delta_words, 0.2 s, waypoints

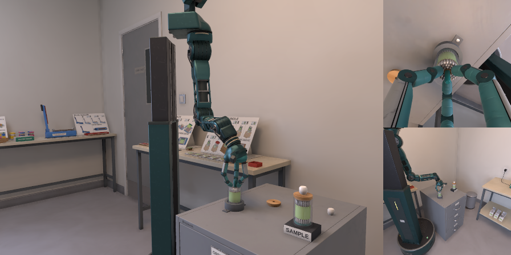R 171 318 1075, -2 100 3, -70 -4 71, 19, tips 0 -17 151, 15 9 152, -16 9 152. Base. Camera 422, 0 8 100, 100 2 0

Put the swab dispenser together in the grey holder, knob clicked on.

R up 12 open 17t500487501i508505500m490506501 B500500500
